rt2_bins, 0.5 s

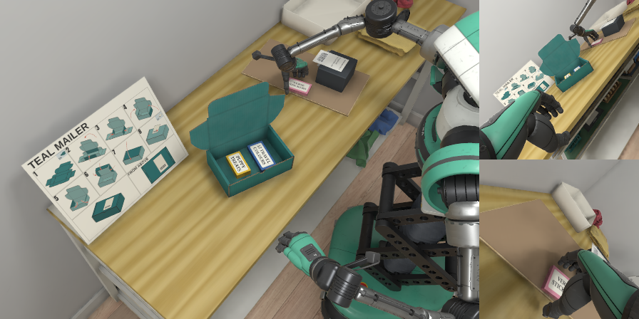R 541 -323 32, -17 2 -99, -14 -99 0, 83, tips 15 -2 125, 21 96 126, 4 96 126, -13 96 122, -27 94 107. L 374 393 151, 18 -18 -97, -70 67 -26, 37, tips 15 -21 124, 22 -73 125, 4 -73 126, -12 -74 122, -27 -76 109. Base. Camera 400 855 1149, 16 -56 -81, -96 -29 1

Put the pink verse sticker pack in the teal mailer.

0 128 128 118 129 128 128 36 128 128 128 128 127 128 128 127 128 128 127 128 128 125 129 128 128 128 128 128 128 156 128 128 128 128 128 128 128 128 128 128 128 128 128 128 128 128 128 128
